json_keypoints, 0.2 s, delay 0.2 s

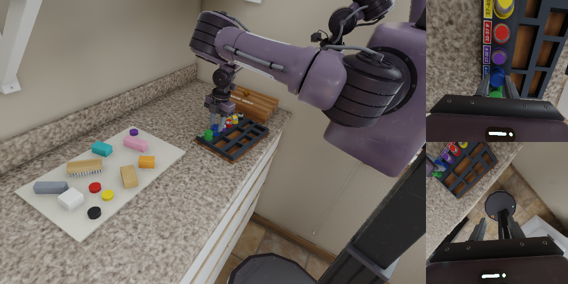R 267 -80 291, 0 0 -100, -39 -92 0, 48. L 526 71 60, 0 0 -100, -98 -19 0, 31. Base. Camera -37 670 577, 56 -59 -59, -65 -75 13
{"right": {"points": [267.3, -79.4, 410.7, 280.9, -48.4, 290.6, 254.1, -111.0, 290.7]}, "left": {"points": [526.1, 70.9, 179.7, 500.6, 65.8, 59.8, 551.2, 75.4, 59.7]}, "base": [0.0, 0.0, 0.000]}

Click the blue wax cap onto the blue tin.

{"right": {"points": [266.9, -79.2, 410.8, 280.4, -48.3, 290.7, 253.7, -110.9, 290.8]}, "left": {"points": [525.9, 70.7, 171.8, 515.8, 68.6, 51.9, 535.5, 72.4, 51.8]}}
